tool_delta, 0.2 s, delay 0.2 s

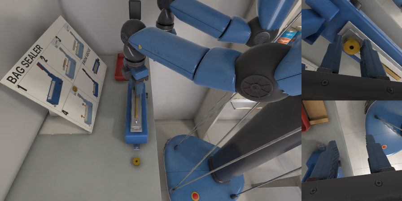R 66 372 582, 0 100 0, 100 0 6, 46. L -36 412 418, 0 100 5, 55 4 -83, 32. Base. Camera 518, 4 76 65, 100 -5 0

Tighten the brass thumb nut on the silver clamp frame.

R500500500500500500500 L500500499500500500468 B500500500
